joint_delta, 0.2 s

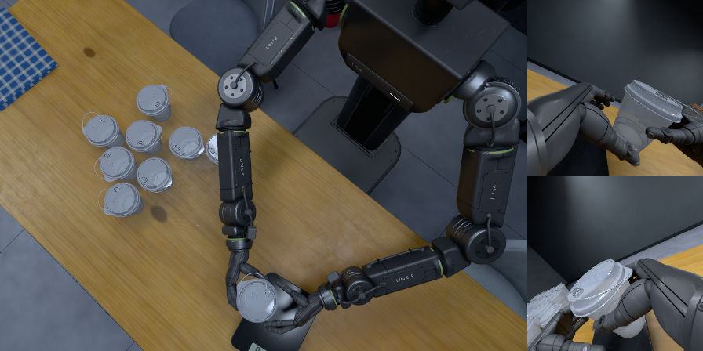R joints 69 8 -86 54 -61 1 -146, 689 124 161, 9 96 -26, 100 -9 0, 72, tips 13 -2 105, 18 84 106, 3 82 106, -11 79 102, -23 79 90. L joints 43 43 -55 83 -3 -6 134, 675 168 139, 44 -85 -29, -90 -42 -14, 81, tips 13 10 103, 18 -89 104, 3 -90 105, -11 -90 102, -24 -88 86. Torso joints 664. Camera 618 93 1038, -17 -17 -97, -68 73 -1

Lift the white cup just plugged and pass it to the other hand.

R501500499501501499501485t500511501i500493502m501499500r500498500l500501500 L517458491476498481489500
